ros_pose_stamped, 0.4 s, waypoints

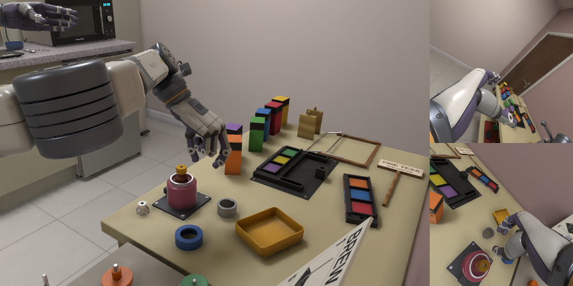R 564 -461 131, 1 0 -100, 25 -97 0, 35, tips 15 22 124, 24 71 126, 6 72 126, -10 40 66, -21 39 59. L 586 49 386, 28 -94 -17, -96 -27 -6, 96, tips 15 12 123, 21 -106 124, 4 -106 125, -13 -107 122, -28 -104 102. Camera 30 -847 471, 75 51 -42, 57 -82 2
right_pose: {position: {x: 0.5637, y: -0.4613, z: 0.1306}, orientation: {x: 0.992, y: 0.127, z: 0.004, w: 0.000}}
right_gripper: {position: 0.0345}
right_thumb: {thumb_x: 0.0150, thumb_y: 0.0217, thumb_z: 0.1245}
right_index: {index_x: 0.0239, index_y: 0.0709, index_z: 0.1257}
right_middle: {middle_x: 0.0060, middle_y: 0.0715, middle_z: 0.1255}
right_ring: {ring_x: -0.0101, ring_y: 0.0399, ring_z: 0.0657}
right_little: {little_x: -0.0212, little_y: 0.0394, little_z: 0.0594}
left_pose: {position: {x: 0.5863, y: 0.0489, z: 0.3860}, orientation: {x: 0.599, y: -0.477, z: 0.527, w: 0.368}}
left_gripper: {position: 0.0960}
left_thumb: {thumb_x: 0.0150, thumb_y: 0.0120, thumb_z: 0.1231}
left_index: {index_x: 0.0211, index_y: -0.1056, index_z: 0.1242}
left_middle: {middle_x: 0.0040, middle_y: -0.1062, middle_z: 0.1253}
left_ring: {ring_x: -0.0126, ring_y: -0.1069, ring_z: 0.1215}
left_little: {little_x: -0.0282, little_y: -0.1044, little_z: 0.1022}

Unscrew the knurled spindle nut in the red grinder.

right_pose: {position: {x: 0.5472, y: -0.4054, z: 0.1145}, orientation: {x: 0.999, y: -0.042, z: 0.003, w: 0.001}}
right_gripper: {position: 0.0337}
right_thumb: {thumb_x: 0.0149, thumb_y: 0.0223, thumb_z: 0.1245}
right_index: {index_x: 0.0238, index_y: 0.0711, index_z: 0.1251}
right_middle: {middle_x: 0.0060, middle_y: 0.0708, middle_z: 0.1256}
right_ring: {ring_x: -0.0102, ring_y: 0.0400, ring_z: 0.0659}
right_little: {little_x: -0.0214, little_y: 0.0395, little_z: 0.0586}
left_pose: {position: {x: 0.5868, y: 0.0486, z: 0.3858}, orientation: {x: 0.599, y: -0.477, z: 0.527, w: 0.368}}
